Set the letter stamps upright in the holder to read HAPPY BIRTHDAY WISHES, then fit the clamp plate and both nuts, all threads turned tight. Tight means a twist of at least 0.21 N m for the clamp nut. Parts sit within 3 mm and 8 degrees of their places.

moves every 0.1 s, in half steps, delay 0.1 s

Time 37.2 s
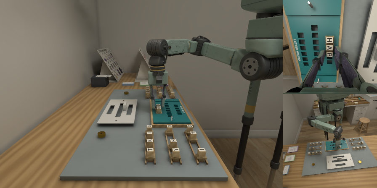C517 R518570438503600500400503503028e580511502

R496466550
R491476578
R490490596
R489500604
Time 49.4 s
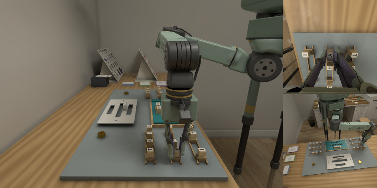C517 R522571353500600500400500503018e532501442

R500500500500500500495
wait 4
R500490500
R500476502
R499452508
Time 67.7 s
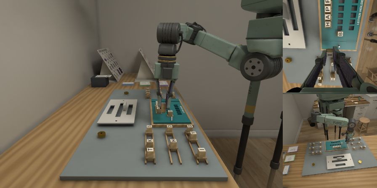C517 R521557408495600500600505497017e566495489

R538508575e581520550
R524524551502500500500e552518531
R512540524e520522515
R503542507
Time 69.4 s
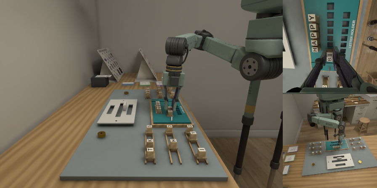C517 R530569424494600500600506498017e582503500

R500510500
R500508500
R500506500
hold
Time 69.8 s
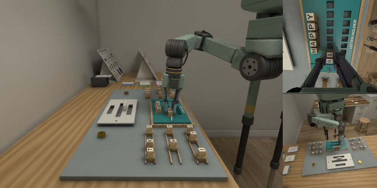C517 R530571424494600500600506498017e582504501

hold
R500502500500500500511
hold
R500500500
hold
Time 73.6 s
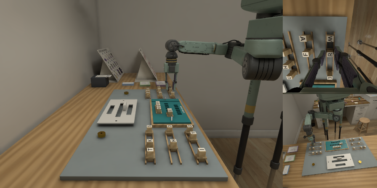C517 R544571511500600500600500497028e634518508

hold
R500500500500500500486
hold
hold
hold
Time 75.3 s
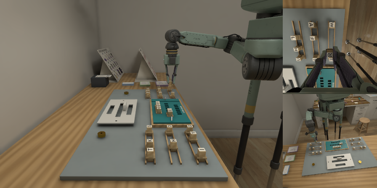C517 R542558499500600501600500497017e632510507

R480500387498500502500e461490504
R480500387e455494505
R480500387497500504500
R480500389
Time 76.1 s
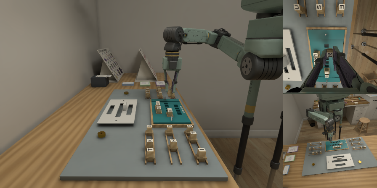C517 R534557452497600501600503497017e609502507

R483502398e415484478
R485506410e423486477
R490524439
R495540471
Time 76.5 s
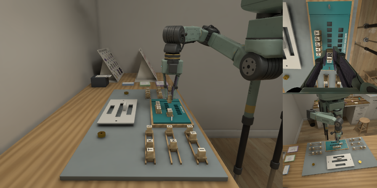C517 R530558432497600501600503497017e591497502

R497542491
R498532500500500502500
R500516500
hold
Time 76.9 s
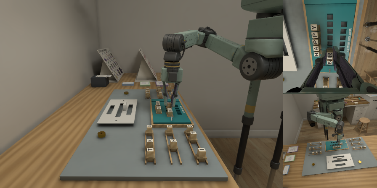C517 R530566430496600500600504497017e587500501

hold
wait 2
R500504502
R500506502
R500508500
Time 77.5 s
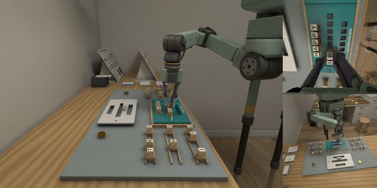C517 R530566430496600500600504497017e587500501

R500510500
R500512500
R500510500
R500510500
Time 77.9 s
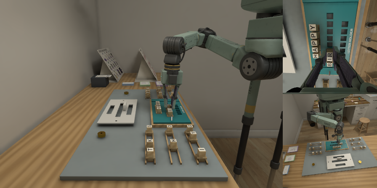C517 R530568430496600500600504497017e587501501

R500510500
R500510500
R500506500
R500504500
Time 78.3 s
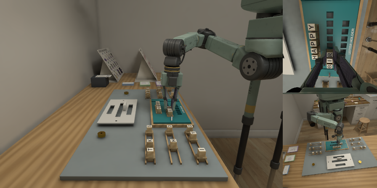C517 R530570430496600500600504497017e586501502

hold
hold
R500502500500500500511
hold
hold
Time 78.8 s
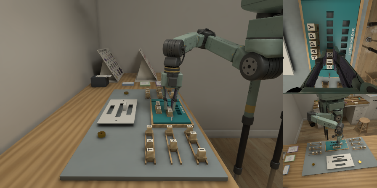C517 R530571430496600500600504497019e586502502

hold
R500494500
R500484498
R494474485
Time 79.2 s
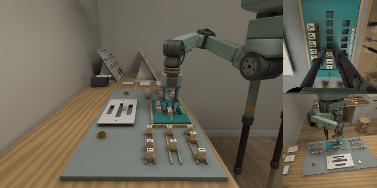C517 R530571430496600500600504497028e586501502

R488466463
R478470438
R472484410
R467498395500500498500e395490436
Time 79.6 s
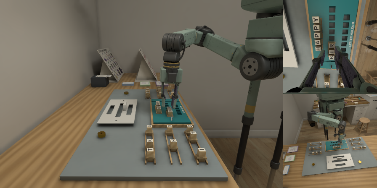C517 R527565423496600500600504497028e580497498

R466502391
R464500390498500498500
R464498388498500498500
R466500391498500498500
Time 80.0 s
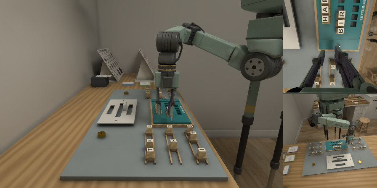C517 R520564400498600501600502497028e558495482

R464500390
R464500390498500500500
R464500388e440512401
R465502393500500500500
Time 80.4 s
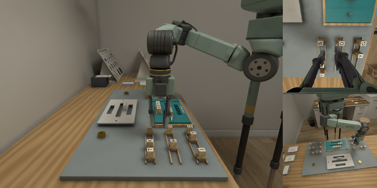C517 R512564377500600500600500497028e542494462

R466502399
R473502418
R482504448
R490506476
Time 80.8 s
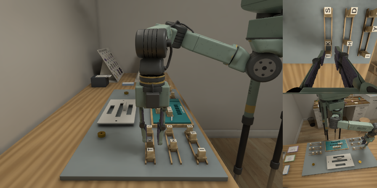C517 R506565356500600501600500497028e533497442

hold
hold
hold
hold
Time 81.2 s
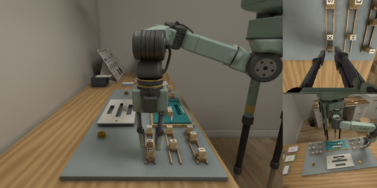C517 R505565353500600500600500497028e532497439

R500506502
R500516502
R500528502
R500532500
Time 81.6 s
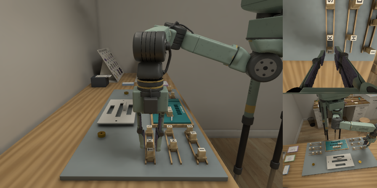C517 R505567353500600500600500497028e532498439

R500522500
R500510500
hold
hold
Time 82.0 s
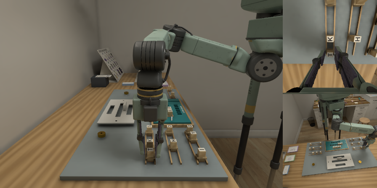C517 R505571354500600500600500497028e531500439

R500500500500500500486
hold
hold
hold
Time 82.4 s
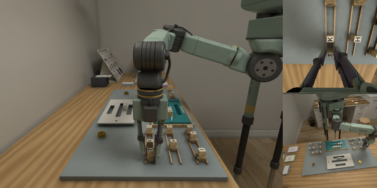C517 R505571354500600500600500497023e531500439

R500500500500500500494
hold
hold
hold
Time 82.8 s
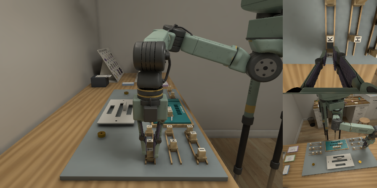C517 R505571354500600500600500497017e531500439

R500490500
R502476500
R503452509
R507434521
R516442549
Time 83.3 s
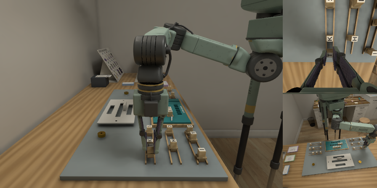C517 R505566354500600500600500497017e532498440

R525460579e533482579
R529482602500500500500
R532496611500500500500
R534500611500500502500
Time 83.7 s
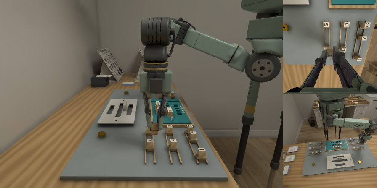C517 R509557369499600500600501497017e539493455

R535502615502500502500
R536500613502500502500
R534502613502500502500e580510592
R534502613502500502500e586516590
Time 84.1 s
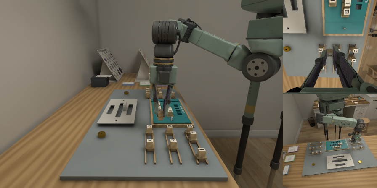C517 R517557392496600500600504497017e554491476

R533502615502500502500e595518585
R536500613e601518576
R534500609500500502500e604522566
R531502603e602524556
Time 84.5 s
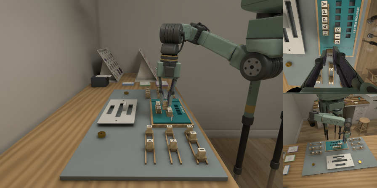C517 R524557416494600500600506497017e574495494

R528508590e586526541
R518526562
R509540530
R503542509
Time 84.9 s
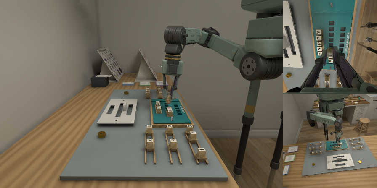C517 R530560434493600499600507497017e592501503

R500532502502500500500
R500516500
hold
hold
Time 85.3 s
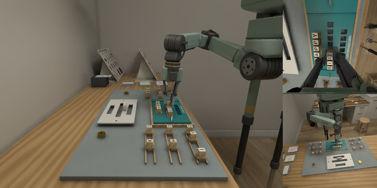C517 R530566435493600500600507497017e592503504

R500500500
R500504500
R500506500
R500508500
R500510500
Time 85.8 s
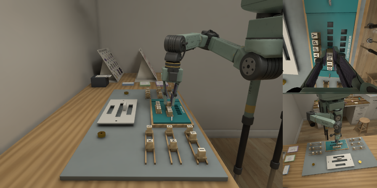C517 R530567435493600500600507497017e592504504

R500510500
R500510500
R500510500
R500512500
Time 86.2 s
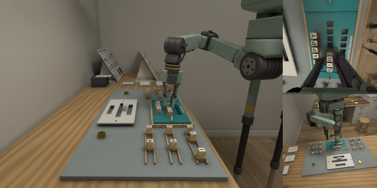C517 R530569435493600500600507497017e592504504

R500510500
R500506500
R500504500
hold
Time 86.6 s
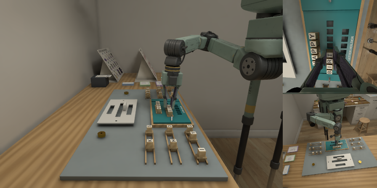C517 R530571435493600500600507497017e592505504

hold
R500500500
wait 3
R500500500500500500511
hold
hold
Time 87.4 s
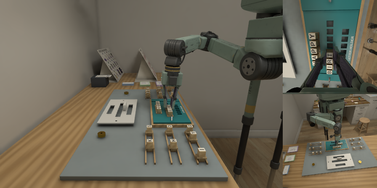C517 R530571435493600500600507497019e592505504

hold
R500496500
R500488500
R498478510
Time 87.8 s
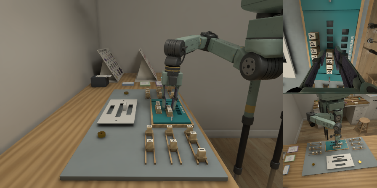C517 R530571435493600500600507497028e592505504

R490468533
R482468560
R472482584500500498500
R467496602501500496500
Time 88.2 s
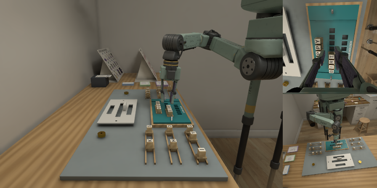C517 R528565442493600500600507497028e596504505

R465502614501500494500
R465500610501500496500e519518507
R465500612501500496500e509518506
R465502610501500496500e502512502
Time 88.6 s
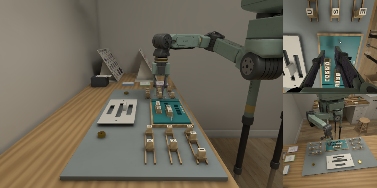C517 R521564464497600500600503497028e602507507

R463500613501500496500e494510501
R464500607
R466502604502500498500
R471504588
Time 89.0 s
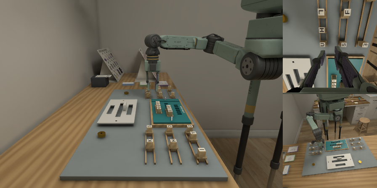C517 R514564487500600499600500497028e602509508

R478506561
R488506533
hold
R498500502
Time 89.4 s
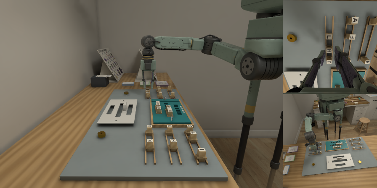C517 R510565501500600499600499497028e599511507

hold
hold
R500506498
R500516498
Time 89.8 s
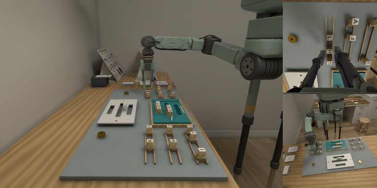C517 R509565501500600500600500497028e599511507

R498526500
R498532500
R500524500
R500510500
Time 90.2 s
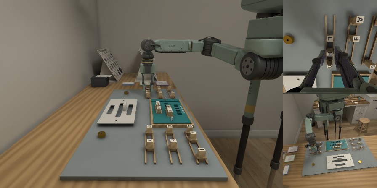C517 R509571501500600500600500497028e599513508

hold
R500500500500500500486
hold
hold
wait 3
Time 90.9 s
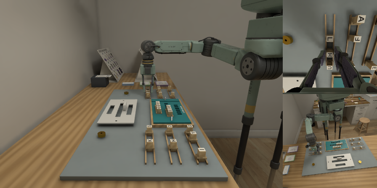C517 R509571501500600500600500497027e599513508

hold
hold
R500500500500500500495
R500500500500500500495
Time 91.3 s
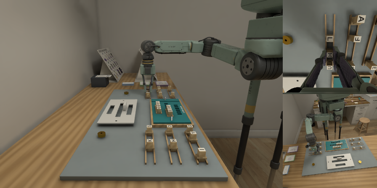C517 R509571501500600500600500497017e599513508

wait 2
R500490500
R500476498
R501452494500494500500
R504434487500480500500
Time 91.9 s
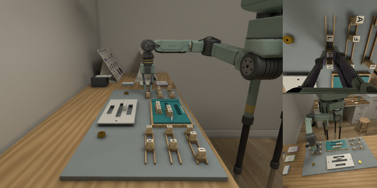C517 R509569501500600500600500497017e599512508

R511440469500452500500
R517462448500422500500
R521484435500404500500
R524494427498394500500e505518505
